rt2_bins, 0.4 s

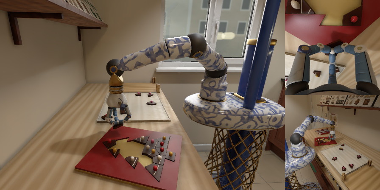R 591 215 65, -1 0 -100, 98 -18 -1, 10, tips 0 -13 132, 11 6 132, -11 6 132. Base. Camera 525 908 435, -6 -95 -32, -100 6 2

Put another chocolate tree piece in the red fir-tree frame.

0 127 183 128 127 129 22 255 128 128 128 128 128 128 128 128 128 128 128 128
